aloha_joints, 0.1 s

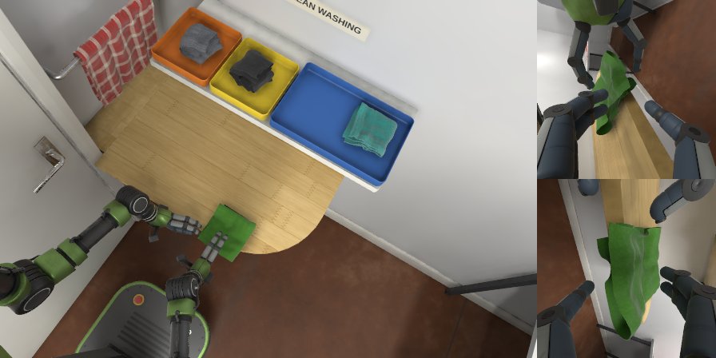R joints -33 -20 95 -20 -53 42, 452 -98 2, 93 0 -37, 37 1 93, 91, tips 0 -54 146, 12 53 147, -12 55 147. L joints -8 -6 87 25 -74 -69, 449 3 12, 24 -88 -42, -19 38 -91, 50, tips 0 34 146, 12 -33 147, -12 -33 147. Torso joints 698. Base. Camera 246 -245 1284, 37 9 -93, 50 -86 11
[-0.148, -0.104, 1.511, 0.443, -1.290, -1.203, 0.39, 0.000, 0.034, 0.146, 0.012, -0.033, 0.147, -0.012, -0.033, 0.147, -0.580, -0.353, 1.663, -0.341, -0.919, 0.734, 0.72, 0.000, -0.054, 0.146, 0.012, 0.053, 0.147, -0.012, 0.055, 0.147, 0.698, 0.000, 0.000, 0.000]

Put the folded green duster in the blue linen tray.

[-0.180, -0.099, 1.491, 0.422, -1.226, -1.241, 0.39, 0.000, 0.034, 0.146, 0.012, -0.033, 0.147, -0.012, -0.033, 0.147, -0.580, -0.354, 1.663, -0.343, -0.916, 0.736, 0.74, 0.000, -0.057, 0.146, 0.012, 0.055, 0.147, -0.012, 0.056, 0.147, 0.698, 0.000, 0.000, 0.000]
